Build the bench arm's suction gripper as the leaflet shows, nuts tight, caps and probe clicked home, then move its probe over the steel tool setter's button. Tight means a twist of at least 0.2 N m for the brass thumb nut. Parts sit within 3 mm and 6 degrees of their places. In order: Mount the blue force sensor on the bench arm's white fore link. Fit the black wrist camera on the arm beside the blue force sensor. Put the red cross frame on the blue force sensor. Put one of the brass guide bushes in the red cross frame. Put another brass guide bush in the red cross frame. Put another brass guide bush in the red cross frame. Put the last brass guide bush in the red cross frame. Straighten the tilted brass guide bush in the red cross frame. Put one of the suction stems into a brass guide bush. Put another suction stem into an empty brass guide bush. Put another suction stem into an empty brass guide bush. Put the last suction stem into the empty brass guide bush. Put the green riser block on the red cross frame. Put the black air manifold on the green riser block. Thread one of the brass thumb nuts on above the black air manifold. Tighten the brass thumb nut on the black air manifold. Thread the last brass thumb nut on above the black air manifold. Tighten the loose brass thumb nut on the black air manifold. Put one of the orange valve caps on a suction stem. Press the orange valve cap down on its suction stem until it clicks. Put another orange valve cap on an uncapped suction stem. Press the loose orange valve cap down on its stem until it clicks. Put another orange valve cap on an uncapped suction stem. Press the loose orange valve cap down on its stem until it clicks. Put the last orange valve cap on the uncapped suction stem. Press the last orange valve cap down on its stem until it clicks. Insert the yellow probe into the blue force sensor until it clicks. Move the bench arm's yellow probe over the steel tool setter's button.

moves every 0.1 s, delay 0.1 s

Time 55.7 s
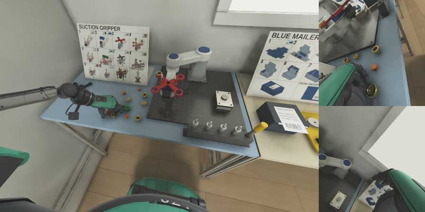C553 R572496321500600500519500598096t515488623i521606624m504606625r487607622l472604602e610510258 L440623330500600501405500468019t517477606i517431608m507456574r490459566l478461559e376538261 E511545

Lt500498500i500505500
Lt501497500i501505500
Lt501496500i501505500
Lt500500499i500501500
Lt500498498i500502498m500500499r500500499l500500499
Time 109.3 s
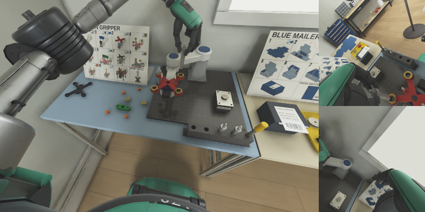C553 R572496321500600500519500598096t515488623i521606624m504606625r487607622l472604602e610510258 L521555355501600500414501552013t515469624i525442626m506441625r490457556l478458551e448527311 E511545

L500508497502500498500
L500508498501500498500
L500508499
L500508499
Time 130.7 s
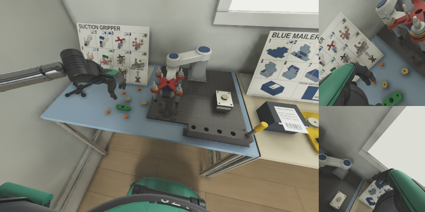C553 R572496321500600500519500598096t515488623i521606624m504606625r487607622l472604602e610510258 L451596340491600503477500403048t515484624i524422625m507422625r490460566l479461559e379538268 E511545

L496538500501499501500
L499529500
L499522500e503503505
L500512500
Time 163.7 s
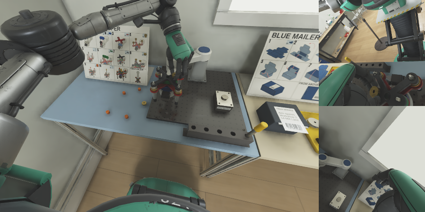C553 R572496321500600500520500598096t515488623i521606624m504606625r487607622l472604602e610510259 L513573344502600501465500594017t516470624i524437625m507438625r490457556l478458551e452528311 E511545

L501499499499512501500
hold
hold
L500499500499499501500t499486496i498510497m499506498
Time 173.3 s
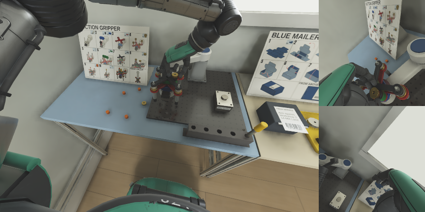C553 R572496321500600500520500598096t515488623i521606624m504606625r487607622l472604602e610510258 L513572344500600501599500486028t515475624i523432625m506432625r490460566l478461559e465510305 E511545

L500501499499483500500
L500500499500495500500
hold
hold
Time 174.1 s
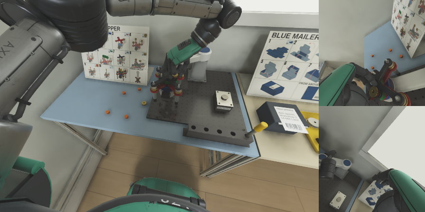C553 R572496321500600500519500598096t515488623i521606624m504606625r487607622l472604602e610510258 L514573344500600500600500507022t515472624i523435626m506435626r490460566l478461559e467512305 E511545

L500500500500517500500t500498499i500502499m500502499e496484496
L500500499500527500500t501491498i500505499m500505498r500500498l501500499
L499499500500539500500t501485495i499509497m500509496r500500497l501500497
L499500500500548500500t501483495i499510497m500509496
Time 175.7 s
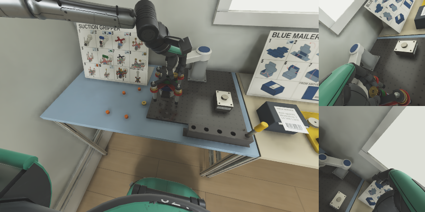C553 R572496321500600500519500598096t515488623i521606624m504606625r487607622l472604602e610510258 L513573344500600501424501435017t516469624i524437626m506437625r490459557l479459552e415509301 E511545

L499500502499542499500
L499500502499545500500
L500500501499549500500
L501500501498552500500
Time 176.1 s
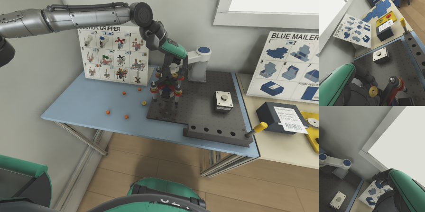C553 R572496322500600500519500598096t515488623i521606624m504606625r487607622l472604602e610510258 L513573345500600502400500501017t516469624i524437626m506437625r490457556l478458551e418524306 E511545

L501500501498553500500e546513516
L501500501498554500500
L501499501499555500500
L501499500499551500500t498484495i499511496
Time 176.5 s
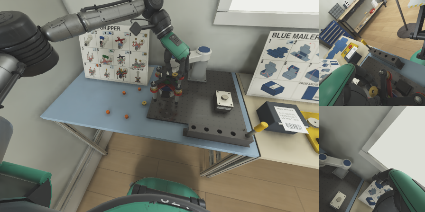C553 R572496321500600500520500598096t515488623i521606624m504606625r487607622l472604602e610510258 L513573345501600501430500571017t516469624i524437626m506437625r490457556l478458551e439529311 E511545

L502499500499545501500e556497499
L502499500499530501500
L501499500499513501500
hold
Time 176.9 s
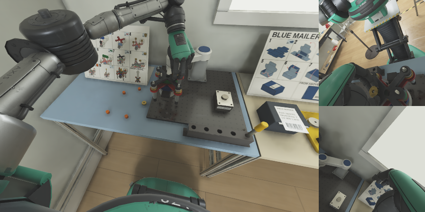C553 R572496321500600500519500598096t515488623i521606624m504606625r487607622l472604602e610509258 L513573344501600500477500597017t515469624i525437625m506437625r490457556l478458551e454528311 E511545

hold
L501498500t499486495i498509497m500508497
L501498500500496500500t500493498i499504499m500504499
L501497500500486500500t500501500i500499500m500500499
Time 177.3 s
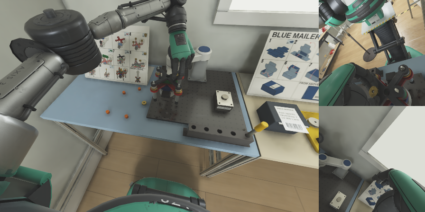C553 R572495321500600500519500598096t515488623i521606624m504606625r487607622l472604602e610509258 L513573344501600500478500597017t515469624i525437625m506437625r490457556l478458551e455528311 E511545

L500497500499475500500t500501500m500499500
L500497500499462500500t500502500i500499500m500499500e457499500
L499498500499450500500t500502500i500499500m500498500
L498498499499444500500t500504500i500497500m500496500e440495492
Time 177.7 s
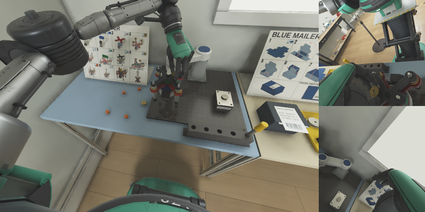C553 R572496321500600500519500598096t515488623i521606624m504606625r487607622l472604602e610510258 L513572345500600501440499580021t515471624i525434626m506435626r490457556l478458551e437527311 E511545

L498499499499443499500t500503500
L499499498499444499500i499498499e451487484
L500500498499446499500
L501499498499450498500r500501502l500500502e475472485
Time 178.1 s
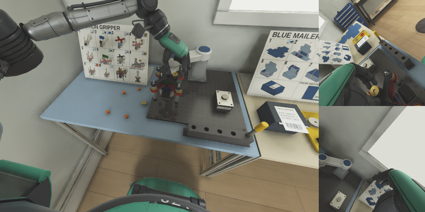C553 R572496321500600500519500598096t515488623i521606624m504606625r487607622l472604602e610510258 L513572345499600501401499512027t515474624i525432625m506432626r490457556l478458551e418522305 E511545

L500500499499453498500r500502506l500501503
L499500499500456499500r500502504l501502506
L500500499500458500500r500503504l500501504e506469493
L501500499500458500500r500502504e512478498
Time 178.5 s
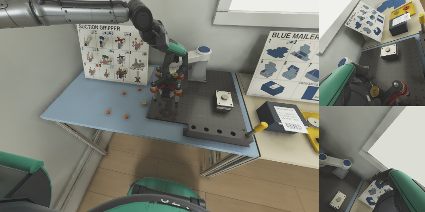C553 R572496321500600500519500598096t515488623i521606624m504606625r487607622l472604602e610510258 L513572344501600501414501448028t515474624i524431625m506432626r490459561l478460555e414510301 E511545

L501500500500454501500l500500502e515491504
L500501500500449501500
L500500501500445500500i499500500r500499502
L501499500501443500500l501500501e547488509
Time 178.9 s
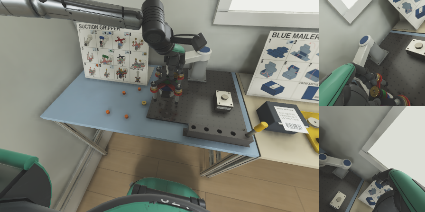C553 R572496321500600500519500598096t515488623i521606624m504606625r487607622l472604602e610510258 L513572344500600500466500406028t515474624i524431625m506432626r490461564l478460558e424506303 E511545

L502499500500443501500
L501499500500443502500l500501501e557495506
L501500500500443502500l500501501e555497502
L501500499500444501500e552502500
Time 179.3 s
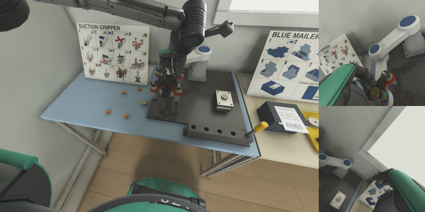C553 R572496321500600500519500598096t515488623i521606624m504606625r487607622l472604602e610510258 L513571344501600501546500411028t515474624i523431625m506432626r490460566l479461559e445503305 E511545

L501501499499444501500
L501501499499443501500
L501503499499447501500e539518498
L501502499499454500500
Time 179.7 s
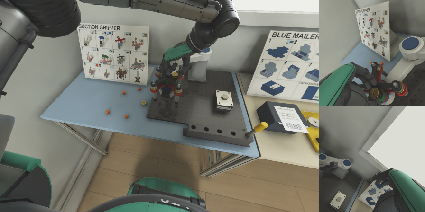C553 R572496321500600500519500598096t515488623i521606624m504606625r487607622l472604602e610510258 L513572344500600500596500472028t515474624i523431625m506432626r490460566l479461560e463509305 E511545

L501501499500469500500
L500501499500486500500
hold
hold
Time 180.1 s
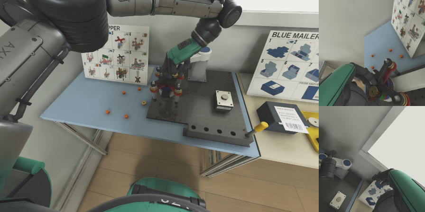C553 R572496321500600500519500598096t515488623i521606624m504606625r487607622l472604602e610510258 L514573344500600500600500509028t515474624i523431625m506432626r490460566l479461560e468512305 E511545

Li500499500m500501499
L500500500500502500500t500496500i500503500m500506499
L500500500500504500500m500505500
L499499500500506500500t500496500
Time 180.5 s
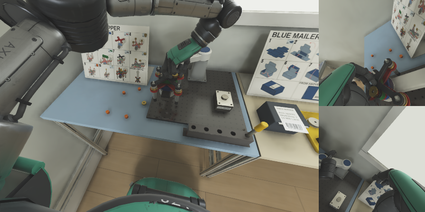C553 R572496321500600500519500598096t515488623i521606624m504606625r487607622l472604602e610510258 L514573344500600500600500507023t515472624i523433625m506435625r490460566l479461560e467512305 E511545

L499499500500509500500t500496500i500504500m500499500e497492499
L500499500500517500500t500501500e495486497
L500500500500526500500i500504500
L499501499499538500500t500497500i500501500m500502500
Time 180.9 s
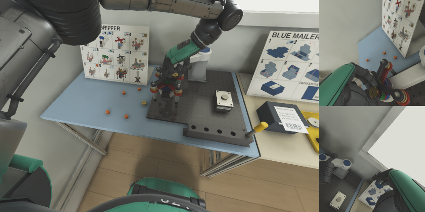C553 R572495321500600500519500598096t515488623i521606624m504606625r487607622l472604602e610509258 L513572344500600500598500483022t515472624i524436625m506434625r490460566l479461560e464507304 E511545

L499498500500549500500t501489498i500503499m500505499r500500499l500500499
L498499499500553500500t502482495i499506498m500508497r500500497l501500497
L498500499500554500500t501481494i499507498m500508497
L498500500500554500500t499481494i499508498m500508497r500500497l501499497e453489497
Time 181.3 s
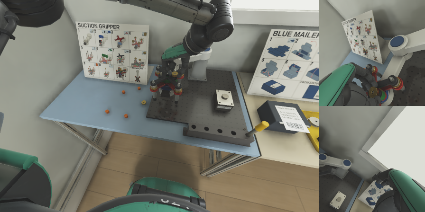C553 R572495321500600500519500598096t515488623i521606624m504606625r487607622l472604602e610509258 L513572344500600500561500420017t517469624i524437625m506437625r490460563l479461557e449501305 E511545

L498499500500554500500m500508497r500500497l501500497
L497500500500554500500l500500498
L497500501500554499500t498482494r500500497l500500498e448509494
L497500501499554499500
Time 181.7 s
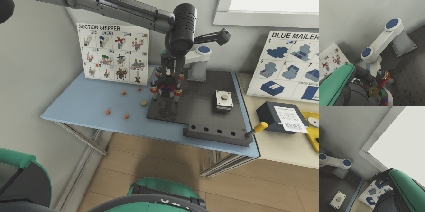C553 R572496321500600500519500598096t515488623i521606624m504606625r487607622l472604602e610510258 L513573344499600500495500400017t517469624i524437625m506437625r490460561l479461555e434501304 E511545

L498500501499553499500r500499497l500499498
L498500502500549499500e470518495
L498500502500544499500
L499500502500541499500t498483494r499499499l500499499
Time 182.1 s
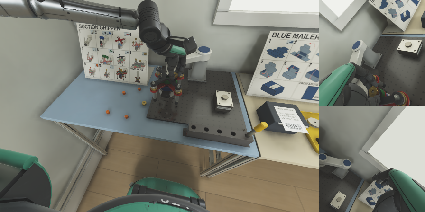C553 R572496321500600500519500598096t515488623i521606624m504606625r487607622l472604602e610510258 L513573344499600501424500435017t516468624i524437625m506436625r490459558l479460552e415509301 E511545

L499500502499540499500e493521505
L499500503499540499500
L500500503499543499500r500499499l500499499
L500500503499548500500e520525513
